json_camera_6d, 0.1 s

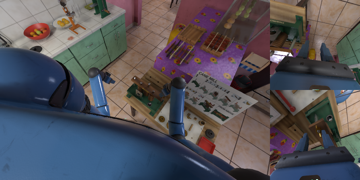R 223 30 771, -9 30 95, -86 46 -23, 46. L -200 -81 846, 27 12 96, -78 -56 29, 41. Base. Camera 1731, 0 -46 -89
{"right": {"position": [0.223, 0.030, 0.771], "rotation": [0.502, 0.837, -0.215, -0.860, 0.457, -0.228], "gripper": 0.046}, "left": {"position": [-0.200, -0.081, 0.846], "rotation": [-0.570, 0.819, 0.063, -0.775, -0.562, 0.290], "gripper": 0.041}, "base": [0.000, 0.000, 0.000]}

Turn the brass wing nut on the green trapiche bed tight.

{"right": {"position": [0.232, 0.010, 0.782], "rotation": [0.501, 0.839, -0.213, -0.860, 0.455, -0.231], "gripper": 0.046}, "left": {"position": [-0.204, -0.083, 0.849], "rotation": [-0.568, 0.821, 0.063, -0.775, -0.559, 0.295], "gripper": 0.041}, "base": [0.000, 0.001, 0.002]}
